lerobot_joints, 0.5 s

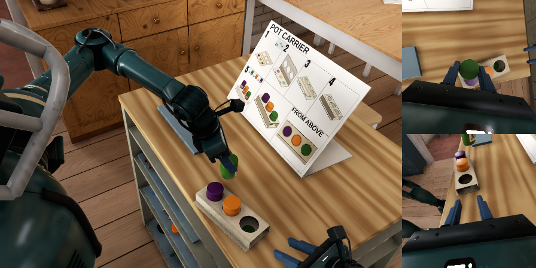R joints 53 4 -30 44 -94 96 -90, 531 2 55, -32 80 -50, 93 37 -1, 36. L joints 91 61 -95 121 -113 70 56, 478 226 130, 44 -7 -90, -15 -99 1, 43. Torso joints 382. Camera 226 -325 769, 23 70 -68, 95 -30 0
{"right_j1.pos": 53.2, "right_j2.pos": 4.5, "right_j3.pos": -29.8, "right_j4.pos": 44.1, "right_j5.pos": -93.8, "right_j6.pos": 95.6, "right_j7.pos": -90.3, "right_grip.pos": 33, "left_j1.pos": 90.5, "left_j2.pos": 60.8, "left_j3.pos": -94.8, "left_j4.pos": 120.6, "left_j5.pos": -113.4, "left_j6.pos": 69.9, "left_j7.pos": 55.5, "left_grip.pos": 39, "t1.pos": 382.1}

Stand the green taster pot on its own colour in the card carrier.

{"right_j1.pos": 53.2, "right_j2.pos": 4.5, "right_j3.pos": -29.7, "right_j4.pos": 44.6, "right_j5.pos": -93.8, "right_j6.pos": 95.7, "right_j7.pos": -89.8, "right_grip.pos": 33, "left_j1.pos": 90.0, "left_j2.pos": 44.6, "left_j3.pos": -96.1, "left_j4.pos": 115.7, "left_j5.pos": -113.4, "left_j6.pos": 67.0, "left_j7.pos": 53.0, "left_grip.pos": 32, "t1.pos": 379.6}
